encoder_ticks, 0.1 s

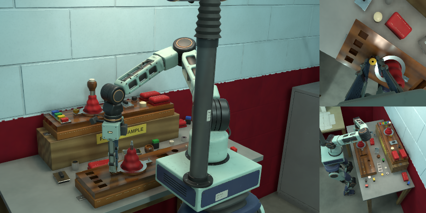R joints 28 65 83 131 -75 68 50, 320 204 101, 0 0 -100, 75 -66 0, 25. Torso joints 399. Base. Camera -785 778 751, 77 -55 -32, -57 -82 3
2371,2788,2987,3543,1190,2826,2616,25,399,0,0,2048

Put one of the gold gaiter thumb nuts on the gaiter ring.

2365,2752,2964,3542,1215,2786,2925,19,398,0,0,2048
